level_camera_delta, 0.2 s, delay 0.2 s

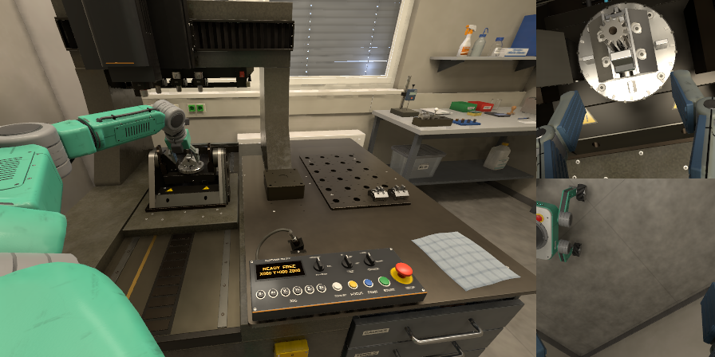R 563 147 -203, 0 100 0, 71 0 -71, 116. L -315 351 803, -6 87 49, 99 0 11, 70. Base. Head 45 28. Camera 468, 0 48 88, 100 0 0

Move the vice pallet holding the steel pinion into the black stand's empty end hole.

R500500500500500500500 L498520532501500500500 B500500500 E500500
